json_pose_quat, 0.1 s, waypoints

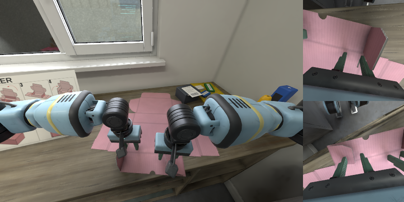R 400 -51 34, 1 9 -100, 2 100 9, 40. L 444 97 17, 0 -8 -100, 3 100 -8, 40. Base. Camera 233 2 443, 78 3 -63, 3 -100 0
{"right": {"position": [0.400, -0.051, 0.034], "rotation": [0.002, 0.010, 0.999, 0.045], "gripper": 0.040}, "left": {"position": [0.444, 0.097, 0.017], "rotation": [0.003, 0.015, 0.999, -0.039], "gripper": 0.040}, "base": [0.000, 0.000, 0.000]}

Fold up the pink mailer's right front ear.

{"right": {"position": [0.408, -0.048, 0.020], "rotation": [0.004, 0.009, 0.999, 0.047]}, "left": {"position": [0.444, 0.098, 0.005], "rotation": [0.000, 0.014, 0.999, -0.045], "gripper": 0.041}, "base": [0.000, 0.000, 0.001]}
